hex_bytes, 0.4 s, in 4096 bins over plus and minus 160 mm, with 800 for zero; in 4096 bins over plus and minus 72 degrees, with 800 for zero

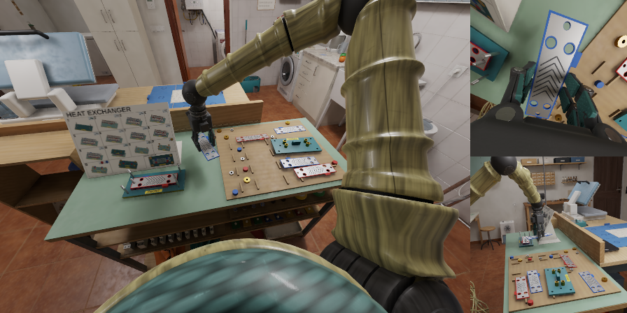R -138 468 542, 1 100 0, 87 -1 50, 55. Base. Head -19 46. Camera 597, 0 72 70, 100 0 0

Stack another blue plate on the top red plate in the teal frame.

79A2EC7F77F37FA4C797A800800800800800
